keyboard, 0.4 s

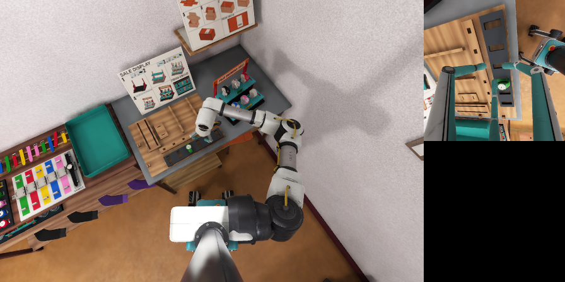R -63 1038 430, -12 98 14, -20 11 -97, 44, tips 0 -28 199, 24 14 199, -24 14 199. Base. Camera 1154, 0 93 36, 100 0 0

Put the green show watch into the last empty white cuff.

> a55 f12 s32 k4 q7 l5
